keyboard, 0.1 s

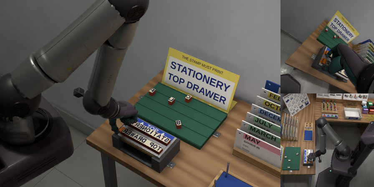R -89 1013 964, 0 100 0, 60 0 80, 18, tips 15 23 125, 16 70 126, 6 43 74, -10 40 66, -22 39 59. Base. Camera 1087, -2 67 74, 100 3 0

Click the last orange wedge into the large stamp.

> a4 r1 s6 x1
